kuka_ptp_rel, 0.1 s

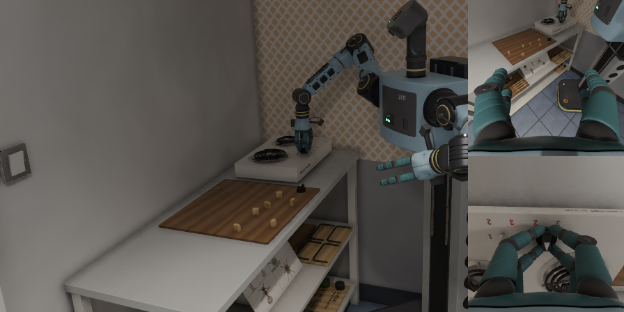R joints 36 127 -70 121 105 -54 -53, 239 -520 98, -1 0 -100, 67 74 0, 6, tips 19 -9 131, 19 12 131, -19 13 131, -19 -11 131. L joints 0 68 31 82 -46 115 -165, 360 421 303, 5 -90 -43, -100 -5 -2, 112, tips 19 66 131, 19 -66 131, -19 -66 131, -19 66 131. Torso joints 685. Base. Camera 1090 1534 775, -24 -92 -30, -96 28 -9

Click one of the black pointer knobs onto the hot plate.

R: PTP_REL {A1 -0.25, A2 -0.47, A3 -0.33, A4 -0.18, A5 -0.43, A6 0.51, A7 0.24}
R: GRIP(0.0)
